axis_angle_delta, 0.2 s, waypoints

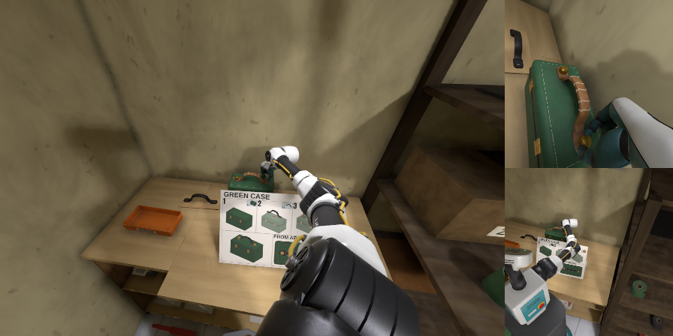R 408 -715 945, 0 1 -100, 96 -29 0, 5, tips 15 33 124, 16 61 126, 7 45 63, -10 43 56, -22 42 51. Base. Head -54 37. Camera 42 -79 1568, 46 -65 -60, -81 -58 0

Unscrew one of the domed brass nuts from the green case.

position: 0.0 0.0 0.0; rotation: 0.43 0.46 -0.78 0.2; gripper: 0.0; thumb: 0.0 -0.1 0.0; index: 0.0 0.1 0.0; middle: 0.0 0.0 0.0; ring: 0.0 -0.1 0.0; little: 0.0 -0.1 0.0
base: 0.0 0.0 0.0
